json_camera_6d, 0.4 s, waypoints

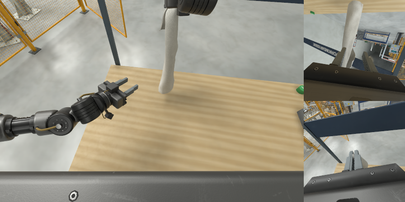R 85 -351 509, -9 -54 83, 100 -9 5, 3. L -92 -72 629, 62 -49 61, -77 -54 34, 50. Base. Head 0 58. Camera 820, 0 -53 -85
{"right": {"position": [0.085, -0.351, 0.509], "rotation": [-0.044, -0.834, -0.549, 0.995, -0.085, 0.050], "gripper": 0.003}, "left": {"position": [-0.092, -0.072, 0.629], "rotation": [-0.165, 0.682, 0.713, -0.770, -0.541, 0.339], "gripper": 0.050}, "base": [0.000, 0.000, 0.000], "head": [-0.002, 1.012]}

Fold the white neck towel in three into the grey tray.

{"right": {"position": [0.085, -0.351, 0.509], "rotation": [-0.043, -0.834, -0.550, 0.995, -0.083, 0.049], "gripper": 0.002}, "left": {"position": [-0.092, -0.072, 0.629], "rotation": [-0.165, 0.682, 0.713, -0.770, -0.541, 0.339], "gripper": 0.050}, "base": [0.000, 0.000, 0.000], "head": [-0.002, 1.012]}
